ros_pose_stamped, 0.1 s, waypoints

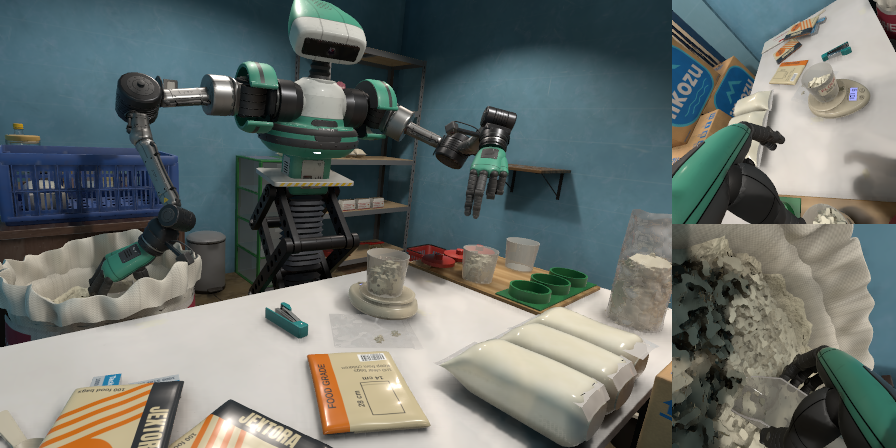R 279 -566 699, -42 -8 -90, 23 -97 -3, 51, tips 17 12 125, 21 78 126, 4 77 126, -13 76 122, -27 75 109. L 592 136 942, -1 1 -100, -60 80 1, 96, tips 15 12 123, 24 -106 124, 6 -106 126, -10 -40 66, -21 -39 60. Base. Camera 1207 -571 1083, -85 49 -22, 48 87 7
right_pose: {position: {x: 0.2794, y: -0.5661, z: 0.6988}, orientation: {x: 0.969, y: 0.117, z: -0.219, w: 0.013}}
right_gripper: {position: 0.0509}
right_thumb: {thumb_x: 0.0167, thumb_y: 0.0117, thumb_z: 0.1246}
right_index: {index_x: 0.0211, index_y: 0.0779, index_z: 0.1256}
right_middle: {middle_x: 0.0040, middle_y: 0.0772, middle_z: 0.1257}
right_ring: {ring_x: -0.0128, ring_y: 0.0763, ring_z: 0.1216}
right_little: {little_x: -0.0272, little_y: 0.0745, little_z: 0.1093}
left_pose: {position: {x: 0.5917, y: 0.1361, z: 0.9419}, orientation: {x: 0.316, y: -0.949, z: -0.005, w: 0.004}}
left_gripper: {position: 0.0960}
left_thumb: {thumb_x: 0.0151, thumb_y: 0.0125, thumb_z: 0.1229}
left_index: {index_x: 0.0236, index_y: -0.1060, index_z: 0.1241}
left_middle: {middle_x: 0.0064, middle_y: -0.1062, middle_z: 0.1256}
left_ring: {ring_x: -0.0097, ring_y: -0.0402, ring_z: 0.0660}
left_little: {little_x: -0.0214, little_y: -0.0388, little_z: 0.0596}
base: {forward: 0.0000, left: 0.0000, turn_left: 0.000}

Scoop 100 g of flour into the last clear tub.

right_pose: {position: {x: 0.3067, y: -0.5607, z: 0.6887}, orientation: {x: 0.988, y: 0.120, z: -0.096, w: 0.005}}
right_gripper: {position: 0.0369}
right_thumb: {thumb_x: 0.0189, thumb_y: 0.0677, thumb_z: 0.1026}
right_index: {index_x: 0.0203, index_y: 0.0456, index_z: 0.1163}
right_middle: {middle_x: 0.0048, middle_y: 0.0597, middle_z: 0.1201}
right_ring: {ring_x: -0.0123, ring_y: 0.0705, ring_z: 0.1204}
right_little: {little_x: -0.0271, little_y: 0.0721, little_z: 0.1092}
left_pose: {position: {x: 0.5912, y: 0.1360, z: 0.9425}, orientation: {x: 0.317, y: -0.948, z: -0.006, w: 0.004}}
left_thumb: {thumb_x: 0.0154, thumb_y: 0.0127, thumb_z: 0.1223}
left_index: {index_x: 0.0235, index_y: -0.1062, index_z: 0.1240}
left_middle: {middle_x: 0.0063, middle_y: -0.1070, middle_z: 0.1254}
left_ring: {ring_x: -0.0098, ring_y: -0.0393, ring_z: 0.0656}
left_little: {little_x: -0.0212, little_y: -0.0390, little_z: 0.0587}
base: {forward: 0.0000, left: 0.0001, turn_left: 0.000}
